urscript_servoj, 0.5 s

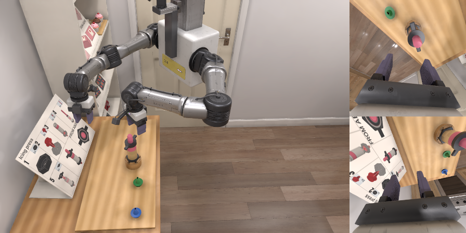R joints 90 -14 -68 36 72 -96 0, 647 111 296, 7 7 -99, -73 68 0, 42. L joints 100 53 -97 114 96 -89 -119, 475 250 263, 0 0 -100, 2 -100 0, 66. Torso joints 402. Base. Camera 852 1001 1031, -47 -60 -65, -80 60 1
servoj([1.5639, -0.2386, -1.1919, 0.6260, 1.2526, -1.6824, 0.0077]) # right
rq_move(140) # right
servoj([1.7493, 0.9326, -1.6923, 1.9864, 1.6739, -1.5455, -2.0706]) # left
rq_move(77) # left
set_torso([0.402])
set_base([0.000, 0.000, 0.0000])

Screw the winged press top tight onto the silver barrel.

servoj([1.5643, -0.2391, -1.1921, 0.6252, 1.2525, -1.6826, 0.0074]) # right
servoj([1.7775, 0.9772, -1.6723, 2.0321, 1.7053, -1.5814, -2.0673]) # left
set_base([0.000, 0.000, -0.0001])
